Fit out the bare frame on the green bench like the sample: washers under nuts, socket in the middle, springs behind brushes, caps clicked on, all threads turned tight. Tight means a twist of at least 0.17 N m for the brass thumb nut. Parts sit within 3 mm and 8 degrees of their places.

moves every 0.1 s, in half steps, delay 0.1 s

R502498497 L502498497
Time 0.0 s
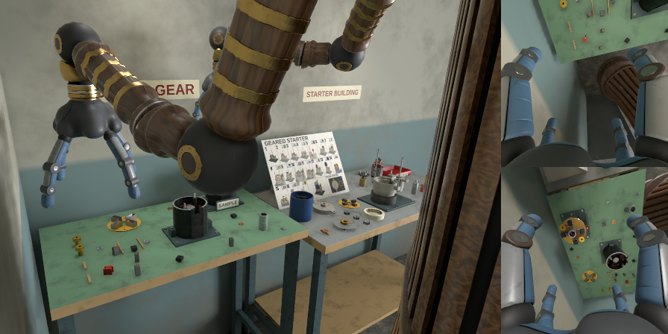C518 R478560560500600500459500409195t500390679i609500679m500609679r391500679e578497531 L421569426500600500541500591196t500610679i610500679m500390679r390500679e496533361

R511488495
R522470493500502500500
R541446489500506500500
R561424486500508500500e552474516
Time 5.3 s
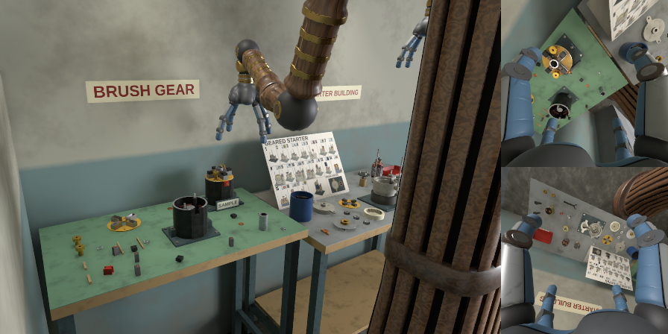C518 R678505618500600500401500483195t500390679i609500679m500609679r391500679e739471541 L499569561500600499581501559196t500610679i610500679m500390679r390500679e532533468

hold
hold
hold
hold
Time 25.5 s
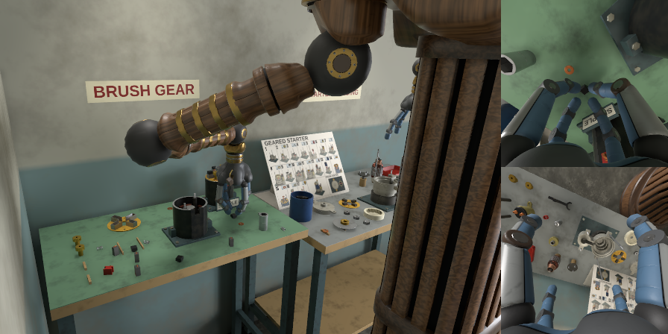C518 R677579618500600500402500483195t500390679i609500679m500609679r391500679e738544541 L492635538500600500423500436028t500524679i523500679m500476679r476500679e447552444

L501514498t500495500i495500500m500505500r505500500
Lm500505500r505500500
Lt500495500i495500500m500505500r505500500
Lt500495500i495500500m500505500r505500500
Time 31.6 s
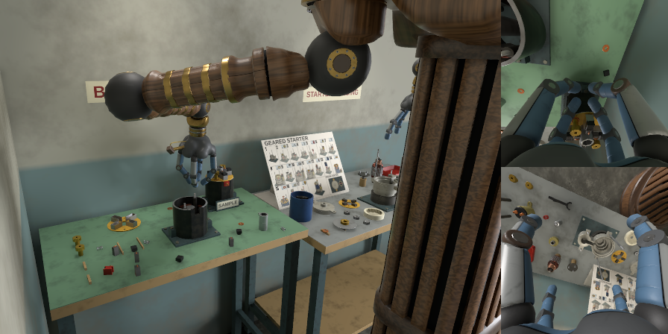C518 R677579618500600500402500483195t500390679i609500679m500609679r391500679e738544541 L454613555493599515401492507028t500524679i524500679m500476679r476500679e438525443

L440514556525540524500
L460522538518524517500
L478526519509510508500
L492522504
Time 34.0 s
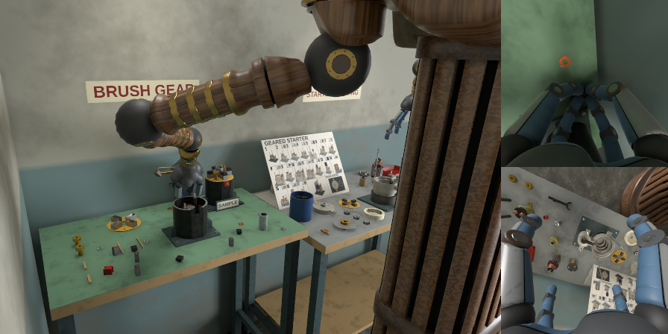C518 R677579618500600500402500483195t500390679i609500679m500609679r391500679e738544541 L442638567484593532408475529014t500517679i516500680m500484680r483500680e442539445

Lt500494496i491500494m500510494r510499494
Lm500509494
Lr509499495
Lt500495497
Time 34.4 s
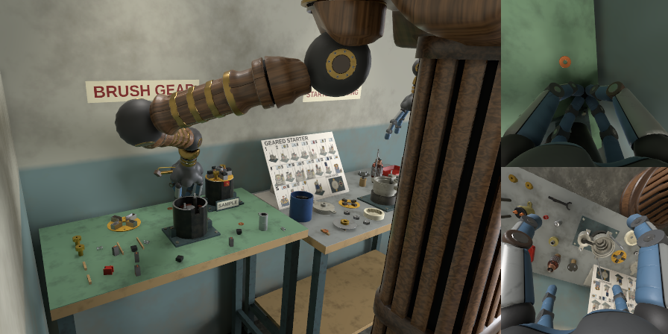C518 R677579618500600500402500483195t500390679i609500679m500609679r391500679e738544541 L441638567484593532408475529011t500516678i515501678m499486678r484501679e442540445

Lm501507496
Lt500499499i495499497m501504498r503499498
L499500497
L499492497
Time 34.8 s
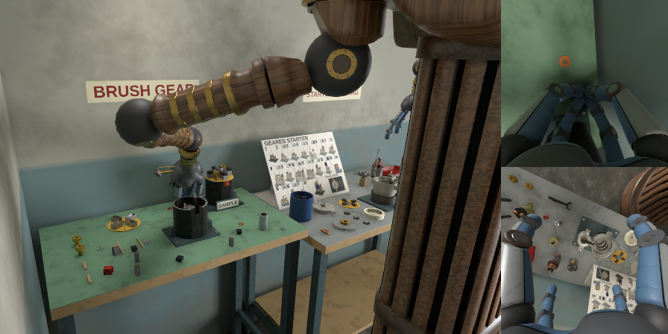C518 R677579618500600500402500483195t500390679i609500679m500609679r391500679e739544541 L442637567484593532408474529006t500514676i514500677m500488677r488501677e442539445

L497482493500502500500
L493474476500514500500i494499497m501505498r504499498
L486472457498526499500r505499498
L479476435498540499500e480450445
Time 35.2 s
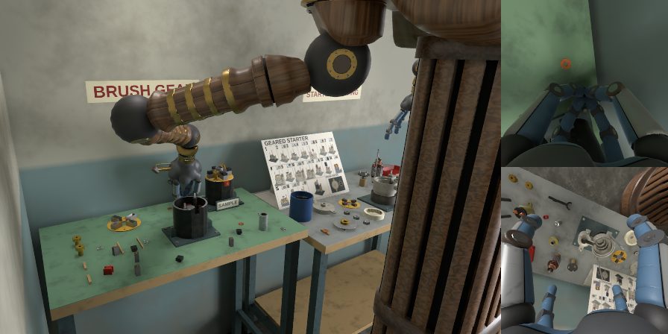C518 R677579618500600500402500483195t500390679i609500679m500609679r391500679e738544541 L441634563486593533410474536005t500513676i513501677m499489677r487501677e441537442

L472482420498554499500e479440435
L465486406501554498500e486454418
L465490396502546497500e494472402
L462492385501530498500e501482399
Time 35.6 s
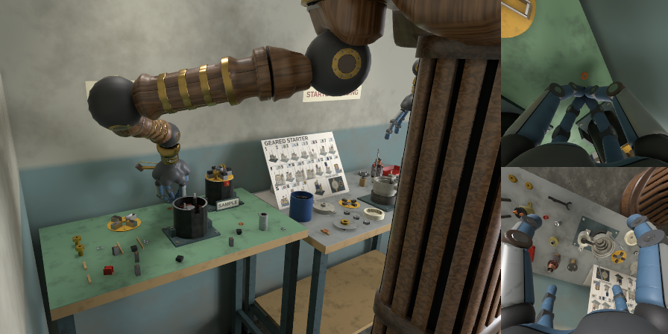C518 R677579618500600500402500483195t500390679i609500679m500609679r391500679e738544541 L435630546499593535429474565005t500513676i513501677m499489677r488501677e437526427

L462496382e507486401
L462500382e514492401
L464504383e519494404
L467514395e520498421
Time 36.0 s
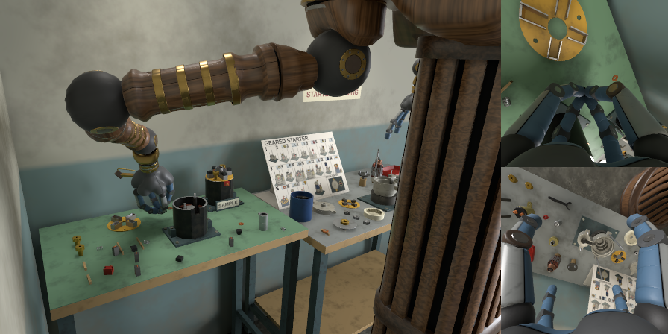C518 R677578618500600500402500483195t500390679i609500679m500609679r391500679e738544541 L426630521502593536435474571005t500513676i513501677m499489677r488501677e438523403

L471522415e519506440
L481528446e513510467
L493530478
L501524498
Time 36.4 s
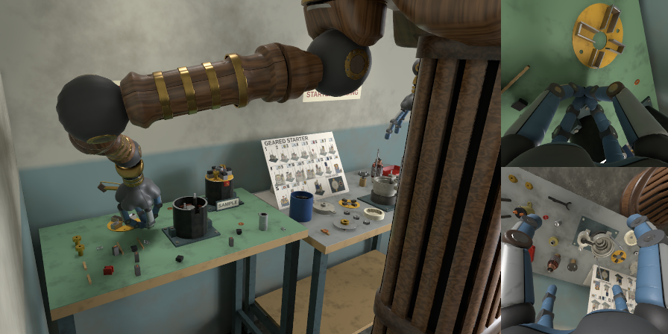C518 R677578618500600500402500483195t500390679i609500679m500609679r391500679e738544541 L421635506503593536435474571005t500513676i513501677m499489677r488501677e442523389

L502514501
L501506498
hold
hold
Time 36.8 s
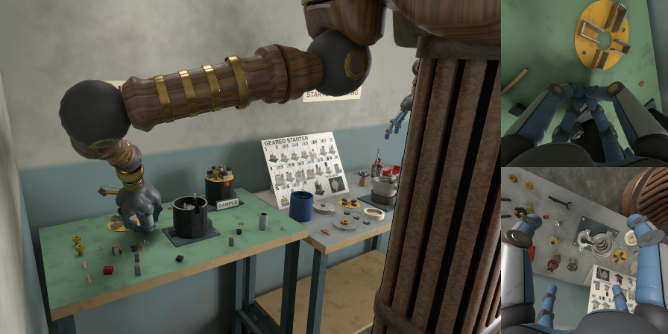C518 R677579618500600500402500483195t500390679i609500679m500609679r391500679e738544541 L421637506503593536435475571005t500513676i513501677m499489677r488501677e443526390

hold
Li494499497
Lt500501500i497499498m501502498r502499498
Lt500505501i503499500m501495500r496499500
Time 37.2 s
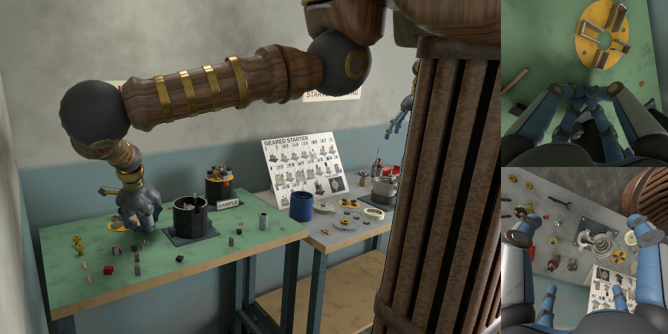C518 R677579618500600500402500483195t500390679i609500679m500609679r391500679e738544541 L421637506503593536435475571005t500513676i513501677m499489677r488501677e443526390

Lt500509503i509499502m501489502r490499502
Lt500510503i510499502m501488503r489499503
Lt500508502m500491502r489499502
Lt500503501r495500501
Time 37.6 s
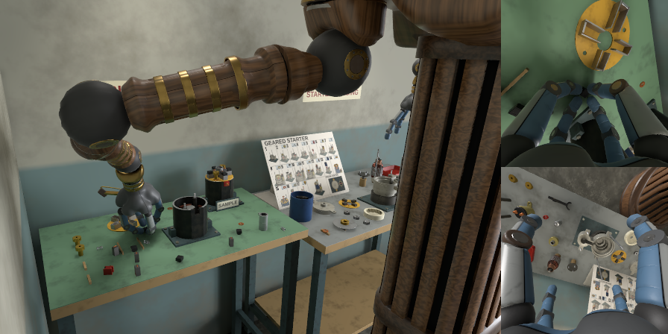C518 R677579618500600500402500483195t500390679i609500679m500609679r391500679e738544541 L421638506503593535435475571024t500522679i521500679m500479679r479500679e443526390

Li502500500r499500500
Lt500499500
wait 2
L501480498
L501456498
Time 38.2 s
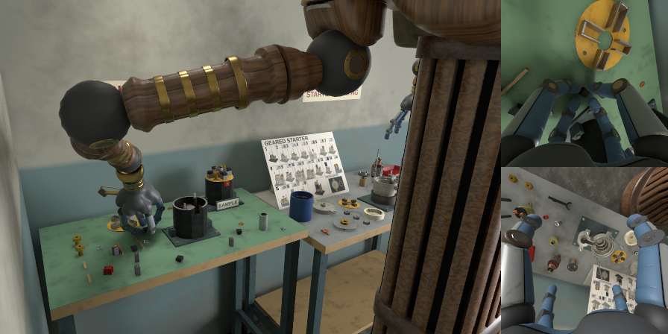C518 R677579618500600500402500483195t500390679i609500679m500609679r391500679e738544541 L421638506503593535435475571028t500524679i524500679m500476679r476500679e443526390

L501426498493500500500
L502404501484500501500e479416527
L501388503474500502500e473390554
L502382504464502502500
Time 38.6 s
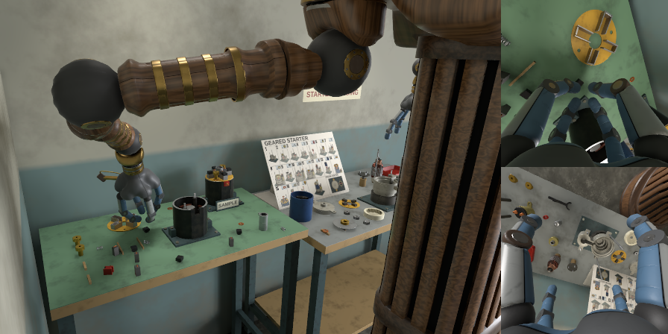C518 R677578618500600500402500483195t500390679i609500679m500609679r391500679e738544541 L421623506502595531435478572028t500524679i524500679m500476679r476500679e441515391

L503390507463502501500
L501404506467500502500e489414577
L500428500477500501500e496436553
L501452498486500500500
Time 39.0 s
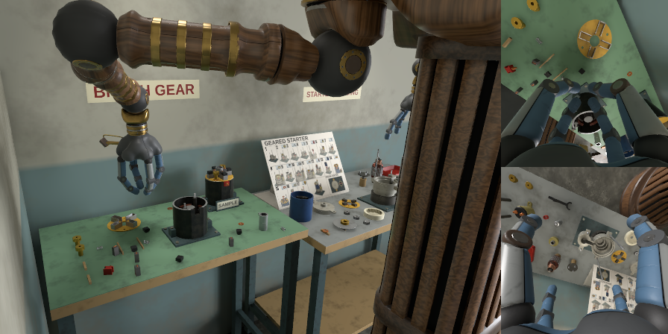C518 R677579618500600500402500483195t500390679i609500679m500609679r391500679e738544541 L421601506500600507435495576028t500524679i524500679m500476679r476500679e437493405

L501474496
L499488497
L498494499
hold
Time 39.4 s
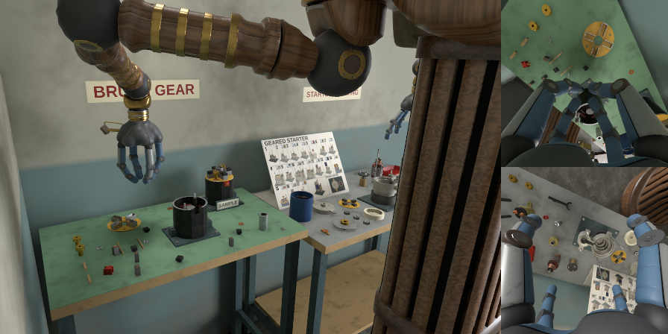C518 R677579618500600500402500483195t500390679i609500679m500609679r391500679e738544541 L421594505500600500435500576028t500524679i524500679m500476679r476500679e437487408

hold
hold
Lt500504502i506500503m500496502r494500503
Lt500525507i532500509m500475507r468500508
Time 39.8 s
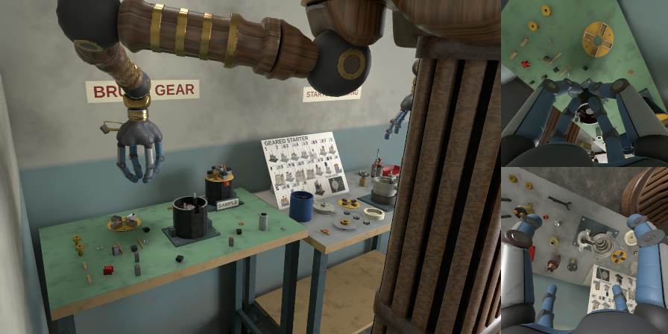C518 R677579618500600500402500483195t500390679i609500679m500609679r391500679e738544541 L421593506500600500435500576028t500524679i524500679m500476679r476500679e437487409

Lt500546508i575500504m500445507r424500504
Lt500564502i597500488m500426500r403500488
Lt500560494i581500479m500437494r419500479
Lt500542492i556500473m500461492r445500473
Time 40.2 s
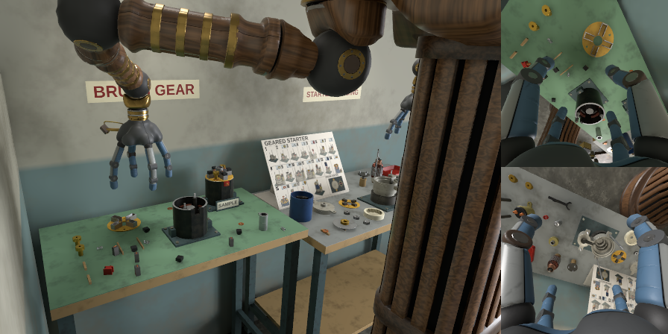C518 R677579618500600500402500483195t500390679i609500679m500609679r391500679e738544541 L421594506500600500435500576143t500579687i604500682m500417686r396500682e437487408

Lt500521494
Lt500508497r484500488
Li506500494
L501498491t500490500i503500497m500503500
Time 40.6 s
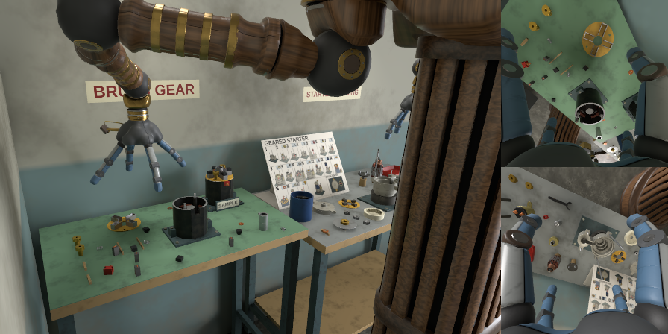C518 R677579618500600500402500483195t500390679i609500679m500609679r391500679e738544541 L421594506500600500435500576196t500610679i643500660m500391679r356500659e437487408

L503496478500498500500t500483500m500509500
L504494462500494500500t500487500m500511500
L508500450500488500500t500493499m500510499e509490462
L511510445500484500500t500497500m500510499e510492461
